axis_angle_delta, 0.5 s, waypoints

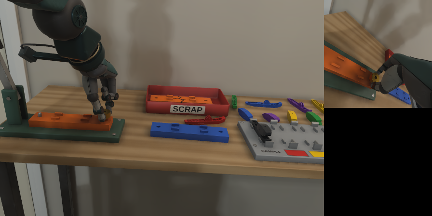R 519 -337 830, -5 -8 -100, 87 -50 0, 10, tips 12 29 124, 15 65 125, 7 44 67. Camera -21 -330 1080, 89 -22 -40, -22 -97 5

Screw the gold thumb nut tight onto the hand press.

position: 0.0 0.0 0.0; rotation: 0.46 -0.37 -0.81 20.7; gripper: 0.0; thumb: 0.8 2.8 -1.1; index: 0.5 -2.8 -1.2; middle: 0.0 0.1 -0.4
